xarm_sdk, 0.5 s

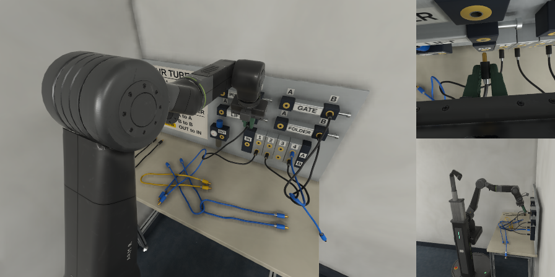R -11 -650 1058, 1 -41 -91, -100 -1 0, 13. Base. Head -63 37. Camera -131 -79 1417, 36 -71 -60, -89 -45 0
arm.set_servo_cartesian([-10.5, -650.1, 1057.6, -179.8, -24.0, -89.8])
arm.set_gripper_position(104)
base.move(0.0, 0.0, 0.0)
head.move(-63.1, 37.1)

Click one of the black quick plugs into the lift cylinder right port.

arm.set_servo_cartesian([-10.8, -671.6, 1057.6, -179.8, -23.9, -89.3])
arm.set_gripper_position(4)
head.move(-62.9, 37.1)
